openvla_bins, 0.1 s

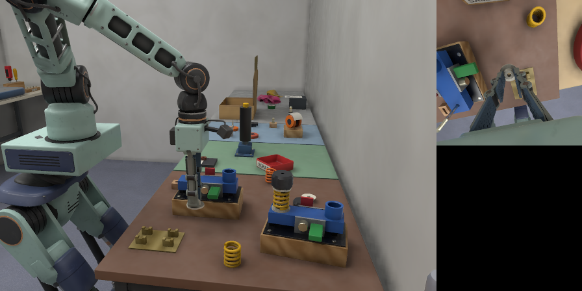R -57 119 864, 0 96 29, -14 29 -95, 23. Base. Camera 483, -1 -96 -29

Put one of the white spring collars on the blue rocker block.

125 112 137 128 128 128 31 128 128 128
